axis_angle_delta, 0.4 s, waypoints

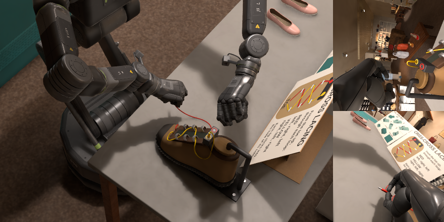R 367 -37 76, 9 13 -99, 59 79 16, 0, tips 17 37 106, 19 52 108, 7 45 63, -10 43 56, -22 42 51. L 636 -79 288, 66 -33 -68, 16 94 -30, 5, tips 18 -32 106, 18 -62 108, 6 -43 74, -9 -40 66, -21 -39 60. Base. Camera 1059 -810 1591, -38 40 -84, 69 72 3

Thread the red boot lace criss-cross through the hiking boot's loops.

right position: 2.8 -2.0 2.3; rotation: 0.12 -0.22 -0.97 31.4; thumb: 0.1 1.2 -0.6; index: 0.2 -1.1 -0.7; middle: 0.0 0.0 0.0; ring: 0.0 0.0 0.0; little: 0.0 0.0 0.1
left position: -3.3 1.4 0.2; rotation: 0.33 0.83 0.45 12.6; gripper: 0.6; thumb: 0.0 0.0 0.0; index: 0.0 0.0 0.0; middle: 0.0 0.0 0.0; ring: 0.0 0.0 -0.1; little: 0.0 0.0 0.0
base: 0.0 0.0 0.0
